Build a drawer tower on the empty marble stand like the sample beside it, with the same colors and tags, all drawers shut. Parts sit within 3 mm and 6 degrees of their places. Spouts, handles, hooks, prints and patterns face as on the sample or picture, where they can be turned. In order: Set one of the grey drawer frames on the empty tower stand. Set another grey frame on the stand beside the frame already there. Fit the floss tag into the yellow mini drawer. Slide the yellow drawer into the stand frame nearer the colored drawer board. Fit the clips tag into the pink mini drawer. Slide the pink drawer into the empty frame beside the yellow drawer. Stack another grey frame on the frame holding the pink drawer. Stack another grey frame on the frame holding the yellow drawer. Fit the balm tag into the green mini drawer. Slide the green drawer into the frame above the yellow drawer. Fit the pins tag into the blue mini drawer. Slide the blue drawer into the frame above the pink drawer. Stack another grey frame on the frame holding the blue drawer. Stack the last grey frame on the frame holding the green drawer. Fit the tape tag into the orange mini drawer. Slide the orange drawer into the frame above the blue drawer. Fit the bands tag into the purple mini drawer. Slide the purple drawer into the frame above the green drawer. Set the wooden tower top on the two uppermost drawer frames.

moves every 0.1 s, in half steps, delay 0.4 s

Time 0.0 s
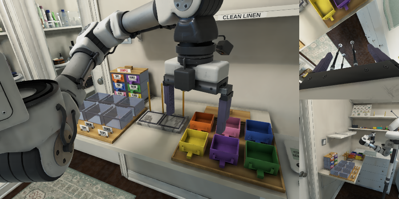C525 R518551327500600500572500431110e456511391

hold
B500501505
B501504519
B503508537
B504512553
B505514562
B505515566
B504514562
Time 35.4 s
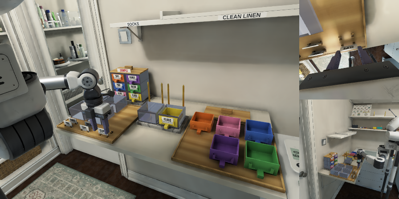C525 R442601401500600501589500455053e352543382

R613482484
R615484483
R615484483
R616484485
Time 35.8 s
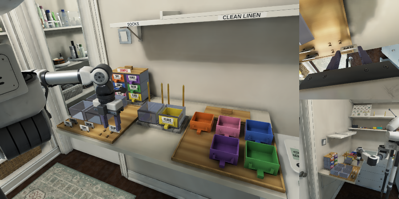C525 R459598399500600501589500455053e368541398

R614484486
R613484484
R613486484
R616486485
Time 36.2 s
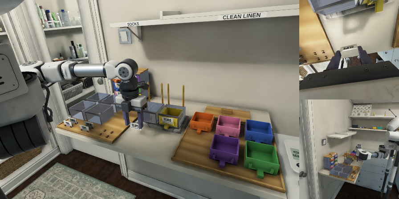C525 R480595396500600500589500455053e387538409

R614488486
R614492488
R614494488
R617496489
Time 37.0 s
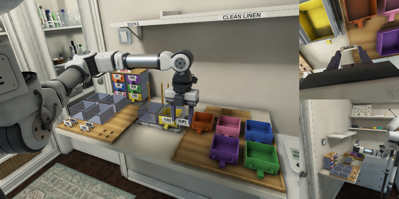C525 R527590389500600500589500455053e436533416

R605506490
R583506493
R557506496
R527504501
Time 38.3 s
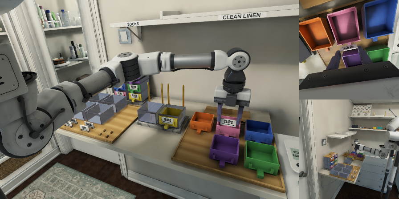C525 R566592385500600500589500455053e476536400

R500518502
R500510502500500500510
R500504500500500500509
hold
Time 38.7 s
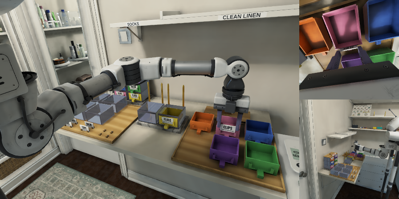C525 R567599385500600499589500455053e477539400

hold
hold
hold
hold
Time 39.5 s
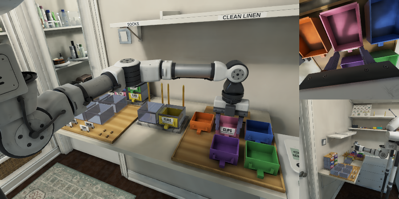C525 R567601386500600499589500455062e477541400

R492500485502500500466
R493508487
R496518493
R500526498
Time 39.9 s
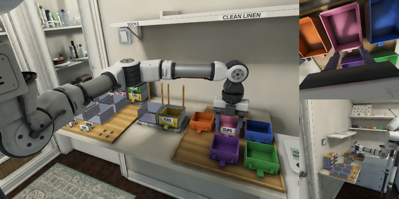C525 R567601386500600499589500455062e477541400

R502530501
R503528503
R500522502
R500514500
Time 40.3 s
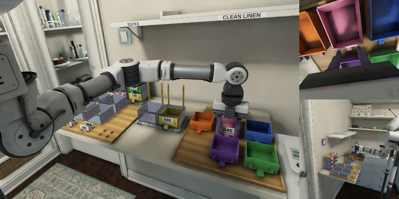C525 R565603383500600500589500455041e476541401

hold
hold
R500498500500500500472
hold
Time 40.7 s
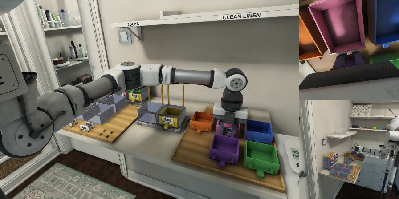C525 R566608384500600500589500455028e476544401

hold
hold
hold
hold
hold
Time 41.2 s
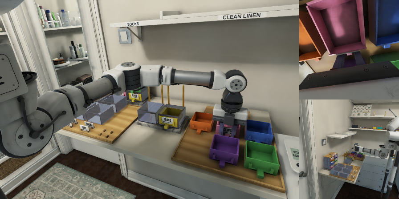C525 R566609384500600500589500455028e476544401

hold
hold
hold
R498484500
R496462499
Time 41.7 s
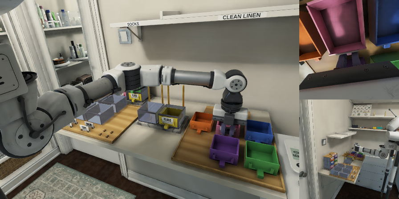C525 R566609384500600500589500455015e476544401

R487434497
R476418496
R454416491
R433426488e445464528
R410442486500500500500e425476538
R397458483e413480539
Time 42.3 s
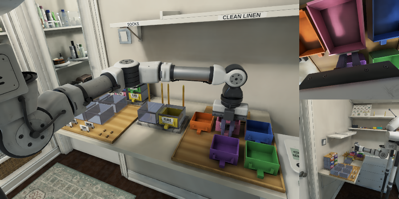C525 R564600383500600500589500455015e474538402

R386476483
R383492486
R382508489
R382518491
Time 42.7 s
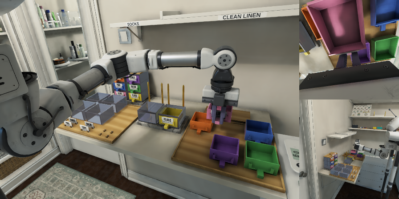C525 R549586381501600501589500455015e460532409

R383522493
R381522495
R383528503
R386534512
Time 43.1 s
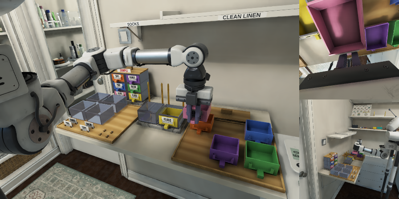C525 R529584379501600501589500455015e444531414

R390540524
R395544535
R405546547
R417548554
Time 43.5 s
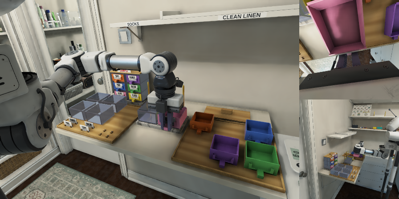C525 R502590378500600501589500455015e416534416

R439540546
R461528535
R480514519
hold
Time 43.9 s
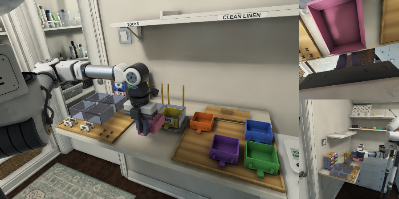C525 R484598385500600500589500455015e397539413

R500500500
hold
hold
hold
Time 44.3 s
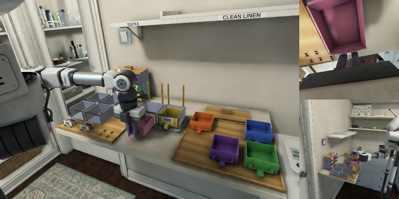C525 R474604393500600500589500455015e384542408

R505500511
R512500522
R516500531
R518500537
R525500551502500500500e521506509
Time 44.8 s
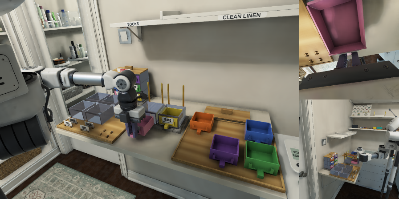C525 R474604393500600500589500455015e385542408

R533502564e526510512
R536502569
R533502564
R525500551
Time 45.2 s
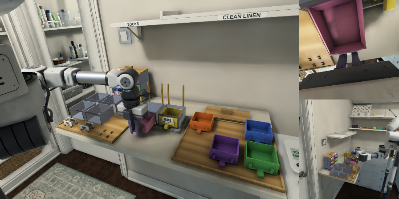C525 R478604399500600500589500455015e388542410

R518500537
R509500520
R506502509500500500515
hold
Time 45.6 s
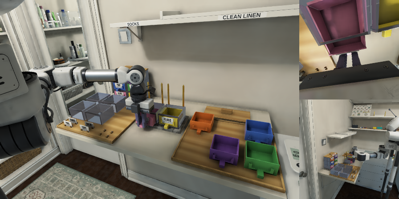C525 R485605412500600500589500455015e394543412

hold
R500500500
hold
hold
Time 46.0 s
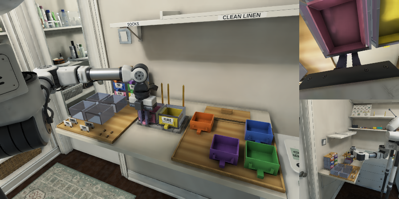C525 R487605416500600500589500455015e396543413

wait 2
R496488493
R490476486500500500484
R479470489502500500500
R467474500505500497500
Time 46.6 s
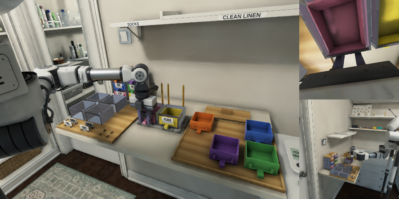C525 R487605416500600500589500455030e396543413

R443470512509500496500
R423466522511500493500
R407464532513500493500
R400466538513500493500
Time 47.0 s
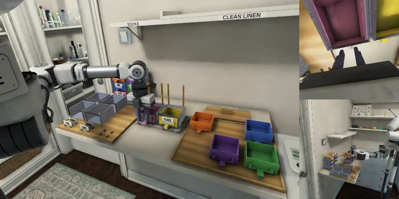C525 R484601415500600501589501455030e394541412

R399472542515500494500e399506428
R400480546515500494500e413512427
R404488553513500493500
R410494554513500493500
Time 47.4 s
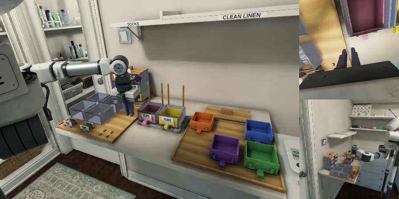C525 R465593421506599511589500455014e372538400

R431496544511500495500
R454498528508500498500
R477498514
R491500506
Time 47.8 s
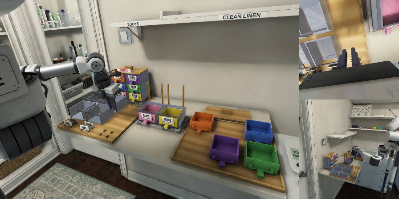C525 R448590430511598519589499455014e358540389

hold
hold
R500514500
R500528500
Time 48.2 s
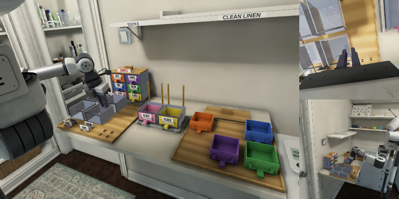C525 R440590435512596523589500455014e351542380

R502540500
R502542500
R500534500
R500524500
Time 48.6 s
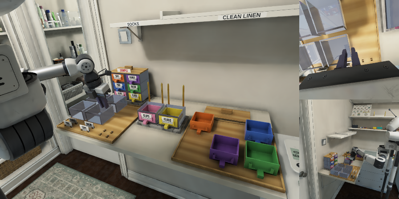C525 R440592435512596523589500455014e351543380

R500512500
hold
hold
R500500500500500500486
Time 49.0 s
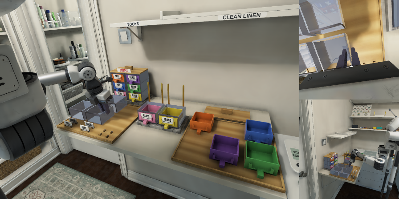C525 R440599435512596523589500455014e351546380

hold
hold
hold
hold
hold
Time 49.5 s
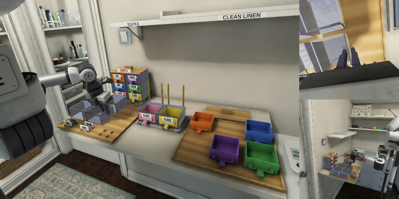C525 R440600435512596523589500455012e351547380

R502486500
R507474496
R524458490
R547450480
R568442475
R581440471e551468555
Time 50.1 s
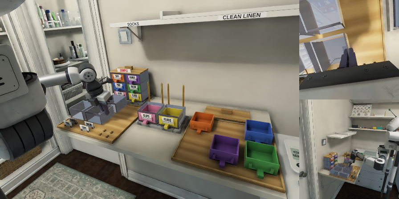C525 R440599435512597523589500455003e351547380

R592444473
R599454475
R605468484
R611480489
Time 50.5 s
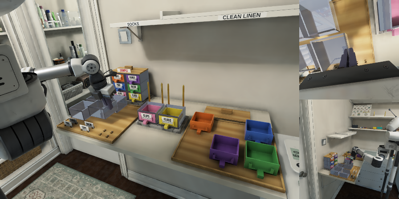C525 R448590432512597523589500455003e356540386

R613488492
R612494494
R608500495
R600504497
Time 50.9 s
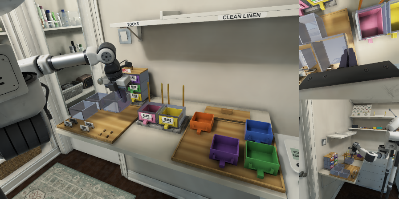C525 R468580426512597523589500455003e371533399

R580504498
R555504498
R527502499
hold
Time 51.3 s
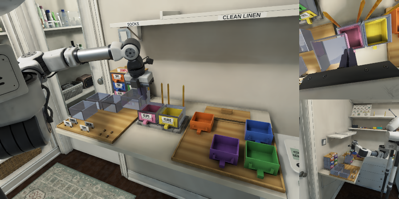C525 R491579425512597523589500455003e393529410

R500500502
R500500500
R500500500500498502500
R505508503
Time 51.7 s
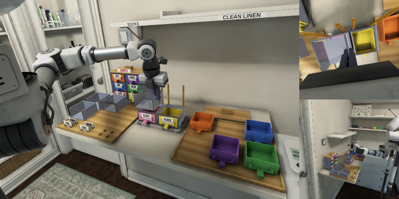C525 R503580424512597523589500455003e405529414

R508516508
R508520508
R505516505
R502510501
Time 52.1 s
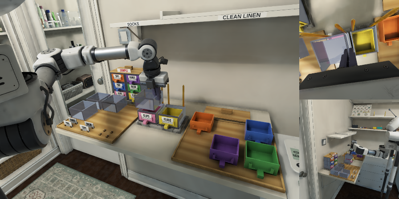C525 R503580425512597523589500455003e405529414

R500508500500502500511
hold
R498502500500500500500
hold
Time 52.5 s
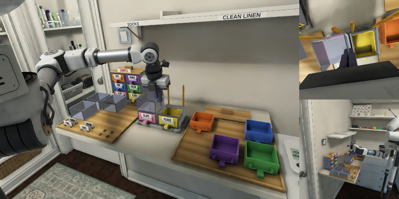C525 R505584426512597523590500455003e407530414

hold
hold
hold
hold
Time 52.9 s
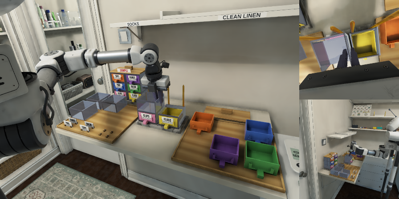C525 R505585426512597523589500455014e406531414

R500484500
R500470500
R497462503
R489466507e489492497
R472470519
R453472533
R432476548
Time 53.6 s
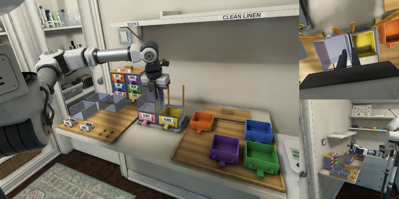C525 R505581426512597523589500455014e406528414

R420482557
R414498561
R414514559
R416528558
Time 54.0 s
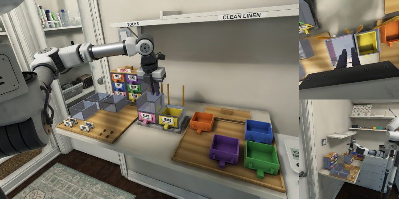C525 R498575431512597523589500455014e398528412

R417538556
R419544556502500500500
R421544555
R423544555e457538478
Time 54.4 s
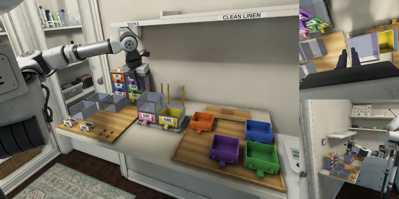C525 R483574442512597523589500455014e388530408

R428540549
R444532539
R463522526500500500500
R481512513
